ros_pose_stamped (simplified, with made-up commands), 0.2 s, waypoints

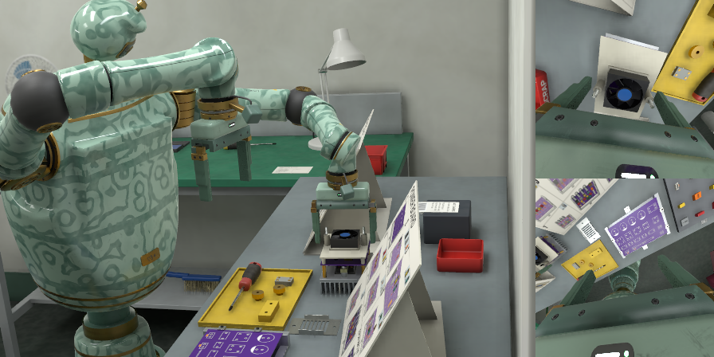R 464 -121 345, 0 0 -100, 0 -100 0, 110. L 481 271 104, -1 1 -100, -93 -36 1, 110. Base. Camera 1280 -1211 754, -53 80 -29, 84 53 -8
right_pose: {position: {x: 0.4640, y: -0.1209, z: 0.3453}, orientation: {x: 1.000, y: 0.000, z: -0.001, w: 0.001}}
right_gripper: {position: 0.1100}
left_pose: {position: {x: 0.4810, y: 0.2711, z: 0.1040}, orientation: {x: 0.826, y: -0.564, z: -0.006, w: 0.001}}
left_gripper: {position: 0.1098}
base: {forward: 0.0000, left: 0.0000, turn_left: 0.000}

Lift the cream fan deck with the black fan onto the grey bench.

right_pose: {position: {x: 0.4639, y: -0.1208, z: 0.3453}, orientation: {x: 1.000, y: 0.000, z: -0.001, w: 0.001}}
left_pose: {position: {x: 0.4810, y: 0.2721, z: 0.0995}, orientation: {x: 0.826, y: -0.564, z: -0.005, w: 0.000}}
left_gripper: {position: 0.1100}
base: {forward: 0.0001, left: -0.0001, turn_left: 0.000}
